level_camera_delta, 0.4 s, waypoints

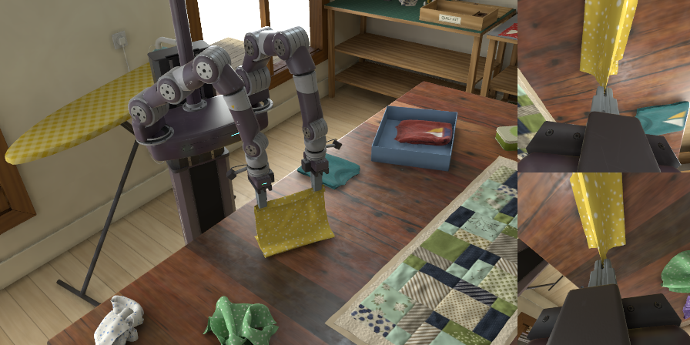R -78 1034 1340, 0 100 -1, 35 -2 -94, 3. L 108 1033 1410, 0 100 0, -35 0 94, 3. Base. Camera 1214, -5 56 83, 100 9 0

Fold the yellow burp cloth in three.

R489526532501498500503 L488527532500498499503 B500500500
